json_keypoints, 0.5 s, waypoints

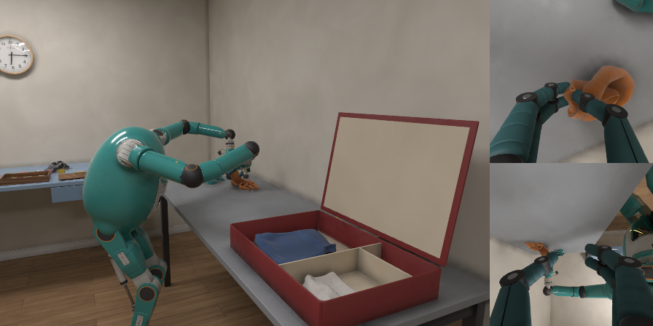R 502 -86 227, -28 71 -64, -93 -36 1, 40, tips 0 -29 145, 12 28 147, -12 28 146. L 488 496 126, 2 -3 -100, 35 94 -2, 0, tips 0 8 142, 12 -9 144, -12 -8 145. Base. Camera 460 -1800 608, 5 98 -18, 100 -5 0
{"right": {"points": [536.1, -171.5, 304.3, 530.2, -74.9, 227.2, 474.1, -96.9, 227.5], "thumb": [0.0, -29.1, 145.2], "index": [11.5, 28.3, 146.7], "middle": [-11.5, 28.3, 146.4]}, "left": {"points": [485.6, 499.4, 246.1, 491.3, 505.3, 126.0, 484.3, 486.6, 126.4], "thumb": [0.0, 7.8, 142.4], "index": [11.5, -8.8, 144.2], "middle": [-11.5, -7.7, 144.7]}, "base": [0.0, 0.0, 0.000]}

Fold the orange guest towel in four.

{"right": {"points": [536.2, -171.4, 304.1, 530.4, -74.9, 226.9, 474.2, -96.9, 227.3], "thumb": [0.0, -28.4, 145.4], "index": [11.5, 28.1, 146.3], "middle": [-11.5, 28.9, 146.6]}, "left": {"points": [475.5, 476.4, 330.4, 484.1, 475.6, 210.3, 474.8, 457.6, 211.5], "thumb": [0.0, -10.9, 132.1], "index": [11.5, 6.7, 137.2], "middle": [-11.5, 7.7, 137.4]}, "base": [0.1, -0.1, 0.000]}
